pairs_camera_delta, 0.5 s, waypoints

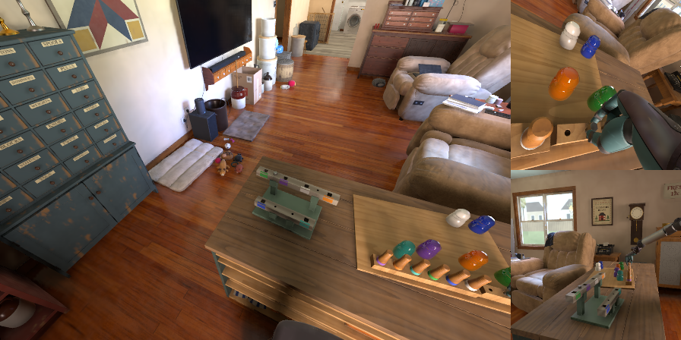R 821 388 639, 0 72 69, 76 -45 47, 1, tips 15 35 124, 16 60 126, 7 44 68, -10 40 60, -21 40 54. Base. Camera 797, 0 -73 -69

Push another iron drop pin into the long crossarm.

position x=-1 y=-31 z=-29 grip=-1 thumb thumb_x=+2 thumb_y=+17 thumb_z=-6 index index_x=+2 index_y=-17 index_z=-6 middle middle_x=+0 middle_y=+0 middle_z=-4 ring ring_x=-1 ring_y=+2 ring_z=-3 little little_x=+0 little_y=+1 little_z=-3 | base forward=+0 left=+0 turn_left=+0.0
